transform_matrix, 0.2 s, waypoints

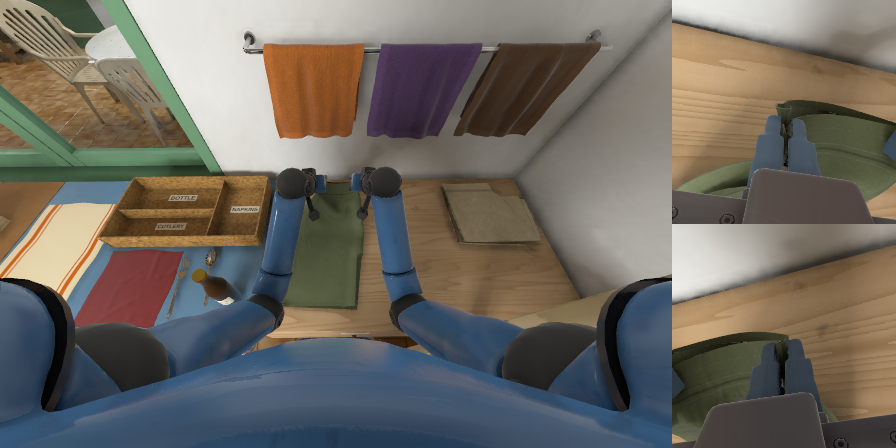R 612 -71 966, 64 19 -74, 6 -98 -21, 9. L 607 55 967, 64 -21 -74, -8 -98 21, 7. Base. Head 0 58. Camera 99 0 1539, 53 0 -85, 0 -100 0
right matrix: 0.763 0.056 0.644 0.612 -0.092 -0.977 0.193 -0.071 0.640 -0.207 -0.740 0.966; gripper: 0.009
left matrix: 0.765 -0.080 0.640 0.607 0.072 -0.975 -0.208 0.055 0.641 0.205 -0.740 0.967; gripper: 0.007
base: 0.000 0.000 0.000
head: -0.001 1.012

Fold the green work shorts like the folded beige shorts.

right matrix: 0.760 0.056 0.647 0.604 -0.092 -0.977 0.193 -0.071 0.643 -0.206 -0.737 0.972; gripper: 0.008
left matrix: 0.762 -0.079 0.643 0.600 0.073 -0.976 -0.206 0.055 0.644 0.203 -0.737 0.972; gripper: 0.004
head: -0.005 1.011
